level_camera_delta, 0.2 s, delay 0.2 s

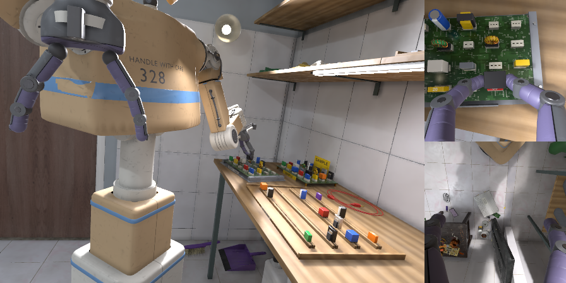R -160 65 336, 0 100 0, 98 0 18, 126, tips 0 -74 146, 0 74 147. L 222 298 1277, 47 86 20, 40 0 -92, 21, tips 0 19 145, 0 -19 146. Base. Camera 1204, 2 19 98, 99 -11 0

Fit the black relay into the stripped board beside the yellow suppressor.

R500500500t500500500i500500500 L520507507500500500485t500476488i500535481 B500500500
